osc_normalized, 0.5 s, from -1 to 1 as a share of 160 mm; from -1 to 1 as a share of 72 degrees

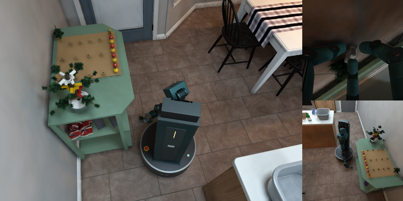R 315 246 30, -44 54 -72, -61 41 68, 25, tips 0 -21 152, 18 10 152, -18 10 152. Base. Camera -679 94 2048, 53 7 -85, 16 -99 2

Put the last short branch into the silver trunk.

[0.000, 0.000, 0.000, 0.000, 0.000, 0.000, 0.83, 0.000, 0.048, 0.000, -0.032, -0.020, 0.000, 0.035, -0.022, 0.000, 0.000, 0.000, 0.000]
